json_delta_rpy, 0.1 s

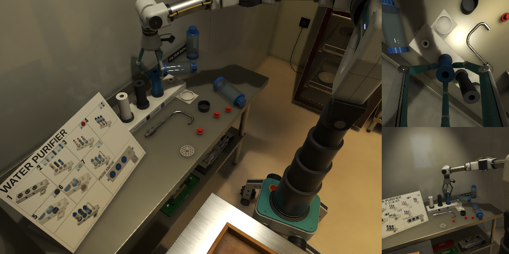R 726 -48 143, 0 0 -100, 0 100 0, 42, tips 0 -28 199, 24 13 199, -23 14 199. Base. Camera 208 786 884, 26 -62 -74, -92 -39 0

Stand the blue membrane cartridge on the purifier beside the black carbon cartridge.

{"arm": {"grip": 0.25, "middle": {"middle_x": -1.7, "middle_y": 0.3, "middle_z": -0.6}}}
